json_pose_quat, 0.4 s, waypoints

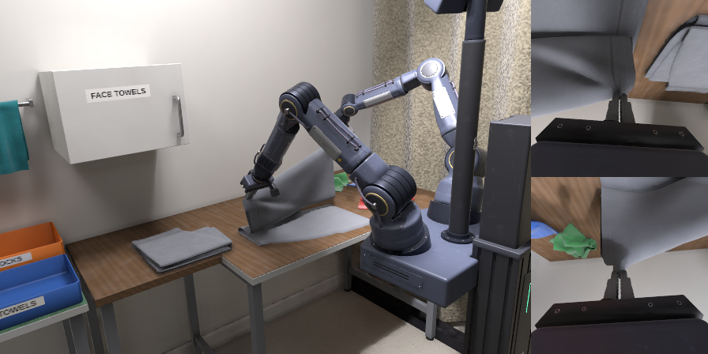R 668 -167 300, 66 -2 -75, 4 100 0, 4. L 664 241 162, 67 -2 -74, 3 100 0, 3. Base. Camera -561 1053 665, 77 -57 -28, -60 -80 -6
{"right": {"position": [0.668, -0.167, 0.300], "rotation": [0.355, 0.017, 0.935, -0.005], "gripper": 0.004}, "left": {"position": [0.664, 0.241, 0.162], "rotation": [0.359, 0.016, 0.933, -0.006], "gripper": 0.003}, "base": [0.000, 0.000, 0.000]}

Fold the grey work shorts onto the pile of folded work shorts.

{"right": {"position": [0.702, -0.169, 0.267], "rotation": [0.358, 0.017, 0.934, -0.006], "gripper": 0.003}, "left": {"position": [0.677, 0.240, 0.147], "rotation": [0.360, 0.017, 0.933, -0.006]}}
